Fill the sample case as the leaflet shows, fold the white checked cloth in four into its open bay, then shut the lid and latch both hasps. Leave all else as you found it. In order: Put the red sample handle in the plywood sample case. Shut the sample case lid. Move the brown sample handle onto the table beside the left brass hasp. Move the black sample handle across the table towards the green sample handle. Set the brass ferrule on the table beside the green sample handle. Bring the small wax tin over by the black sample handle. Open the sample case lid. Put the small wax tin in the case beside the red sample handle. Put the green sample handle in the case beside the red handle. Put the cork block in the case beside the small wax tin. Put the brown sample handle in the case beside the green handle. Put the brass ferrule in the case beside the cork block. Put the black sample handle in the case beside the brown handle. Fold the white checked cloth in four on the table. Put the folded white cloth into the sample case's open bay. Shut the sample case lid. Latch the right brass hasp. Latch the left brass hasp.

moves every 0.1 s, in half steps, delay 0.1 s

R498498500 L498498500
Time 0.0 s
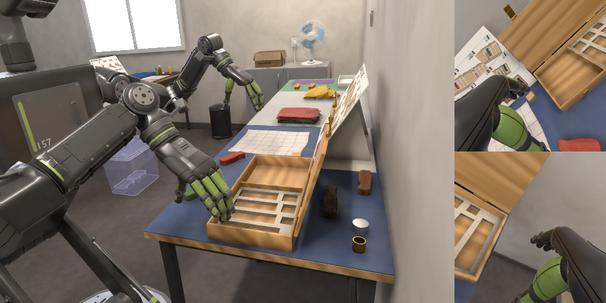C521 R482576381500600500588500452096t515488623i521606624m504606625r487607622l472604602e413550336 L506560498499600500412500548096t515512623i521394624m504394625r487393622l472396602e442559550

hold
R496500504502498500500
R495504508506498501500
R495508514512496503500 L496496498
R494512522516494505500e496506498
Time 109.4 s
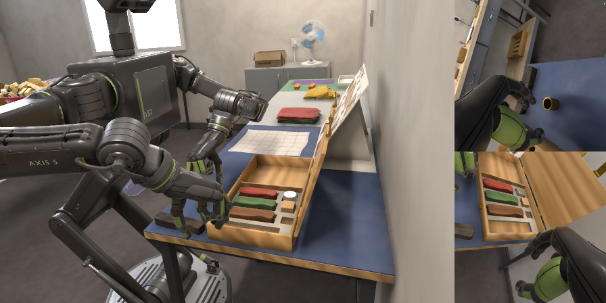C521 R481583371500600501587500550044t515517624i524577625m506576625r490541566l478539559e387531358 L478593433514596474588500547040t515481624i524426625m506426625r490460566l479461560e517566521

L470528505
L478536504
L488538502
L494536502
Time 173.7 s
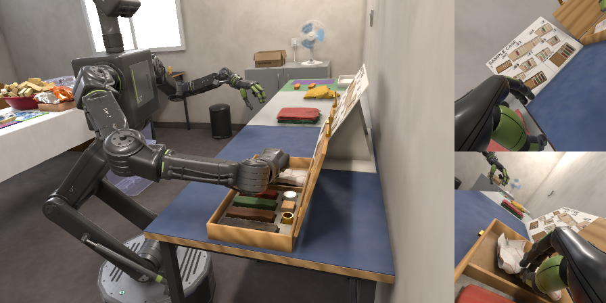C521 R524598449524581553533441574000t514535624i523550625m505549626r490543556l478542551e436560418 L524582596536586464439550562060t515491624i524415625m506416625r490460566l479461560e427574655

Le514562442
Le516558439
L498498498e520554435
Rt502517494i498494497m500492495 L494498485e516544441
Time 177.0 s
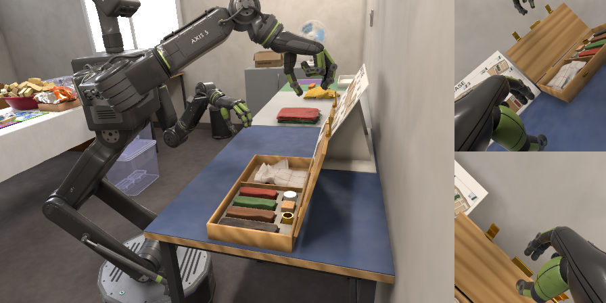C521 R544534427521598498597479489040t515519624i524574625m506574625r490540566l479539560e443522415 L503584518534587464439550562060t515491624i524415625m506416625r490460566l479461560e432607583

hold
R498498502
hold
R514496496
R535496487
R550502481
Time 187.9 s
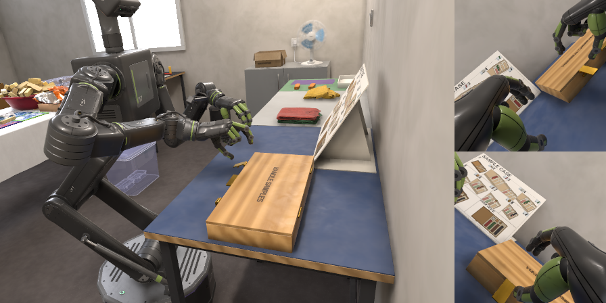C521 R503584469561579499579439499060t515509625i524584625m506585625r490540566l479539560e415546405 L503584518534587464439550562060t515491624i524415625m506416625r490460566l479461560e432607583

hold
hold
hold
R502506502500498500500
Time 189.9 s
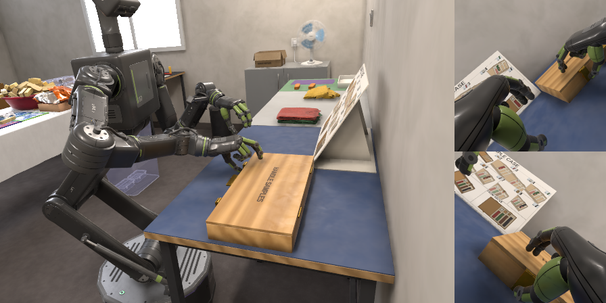C521 R509597469562579500579438500060t515509625i524584625m506585625r490540566l479539560e420552408 L503584518534587464439550562060t515491624i524415625m506416625r490460566l479461560e432607583

R461480507500498502500
R452468486499490510500
R451458462498482516500
R453452448497478521500
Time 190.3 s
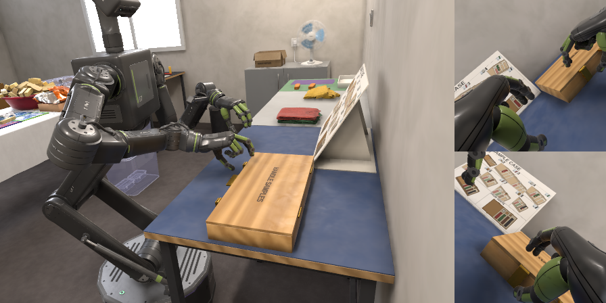C521 R501592468558582503582442504060t515509625i524584625m506585625r490540566l479539560e415548405 L503584518534587464439550562060t515491624i524415625m506416625r490460566l479461560e432607583

R456454445497478521500
R461456449499478520500
R468462456498482516500
R475466465498484512500
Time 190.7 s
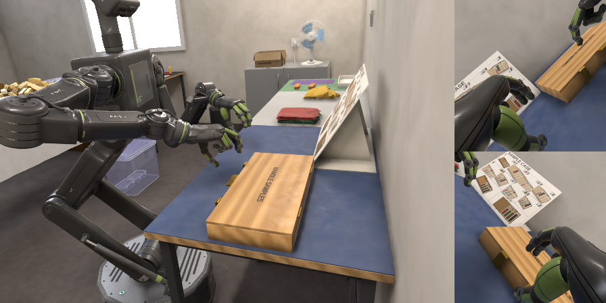C521 R491583456544589509588455519060t515509625i524584625m506585625r490540566l479539560e394533401 L503584518534587464439550562060t515491624i524415625m506416625r490460566l479461560e432607583

R478472469498486512500
R477474467498486512500
R477474467498486512500e469460510
R478472469496486513500
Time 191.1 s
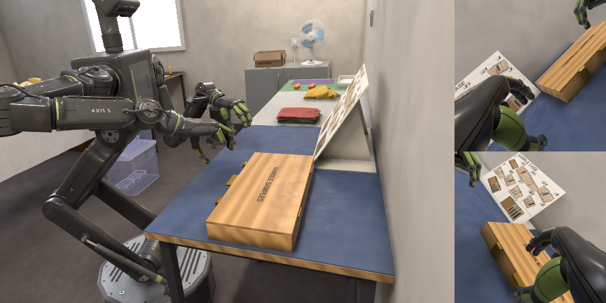C521 R486577449535593511589464529060t515509625i524584625m506585625r490540566l479539560e383527403 L503584518534587464439550562060t515491624i524415625m506416625r490460566l479461560e432607583

R481478476495488511500
R490486489
R498496500
hold
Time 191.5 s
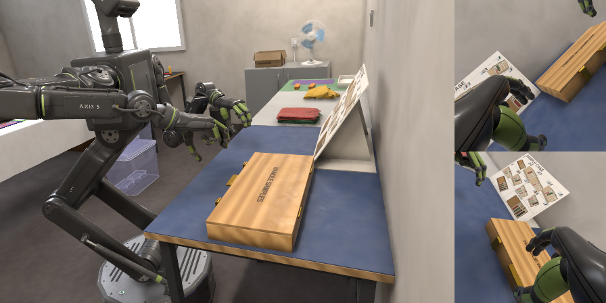C521 R482574444529595511588469535060t515509625i524584625m506585625r490540566l479539560e379521404 L503584518534587464439550562060t515491624i524415625m506416625r490460566l479461560e432607583

hold
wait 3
R501500504
hold
hold
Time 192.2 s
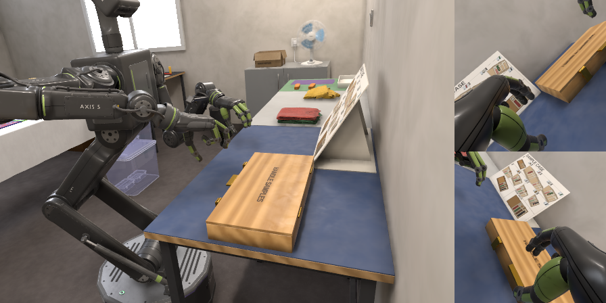C521 R483574445528595512588469535060t515509625i524584625m506585625r490540566l479539560e379521404 L503584518534587464439550562060t515491624i524415625m506416625r490460566l479461560e432607583

hold
hold
hold
hold
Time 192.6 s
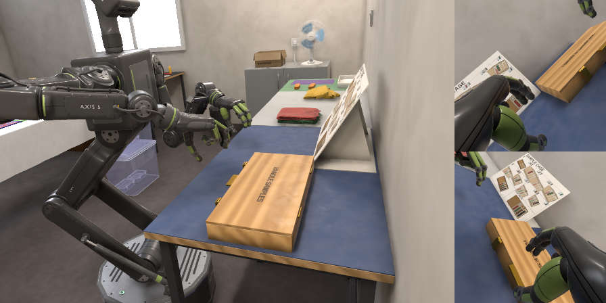C521 R483574445528595512588469535060t515509625i524584625m506585625r490540566l479539560e379521404 L503584518534587464439550562060t515491624i524415625m506416625r490460566l479461560e432607583

hold
hold
hold
hold
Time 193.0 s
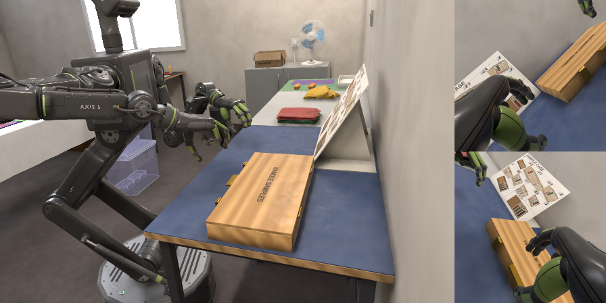C521 R483574445528595512588469535060t515509625i524584625m506585625r490540566l479539560e379521404 L503584518534587464439550562060t515491624i524415625m506416625r490460566l479461560e432607583

done
